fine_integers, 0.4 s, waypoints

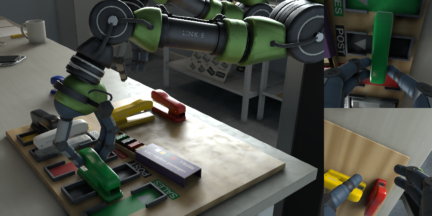R 384 -277 856, 0 0 -100, -87 -49 0, 54, tips 0 -36 145, 12 35 147, -12 35 147. L 628 -30 810, -5 0 -100, 100 1 -5, 24, tips 0 22 146, 12 -19 147, -12 -19 147. Camera 873 525 1160, -54 -74 -40, -80 59 -1
38392,-27665,85589,27066,-15918,-30,5445,0,-3635,14502,1152,3530,14654,-1151,3509,14659,62838,-3012,80992,-21864,-22034,563,2425,0,2220,14578,1151,-1922,14655,-1152,-1909,14676

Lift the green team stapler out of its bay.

38405,-27672,85581,27063,-15915,-33,5480,0,-3664,14505,1151,3568,14659,-1151,3518,14665,62839,-3011,80981,-21859,-22037,563,555,0,11,13661,1151,-531,14078,-1151,-273,14045
